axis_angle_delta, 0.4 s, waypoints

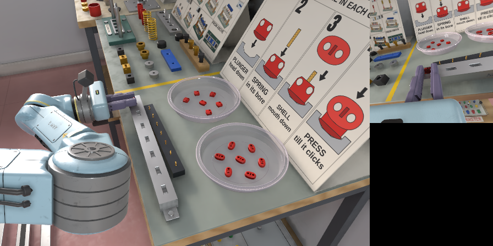R 541 202 36, 100 1 -3, 1 -100 0, 15. Base. Camera 499 -358 445, 22 72 -66, 95 -31 -2

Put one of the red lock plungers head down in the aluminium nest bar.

position: 0.0 0.0 -0.2; rotation: -1.00 -0.03 0.09 0.6; gripper: 3.0
base: 0.0 -0.1 0.0
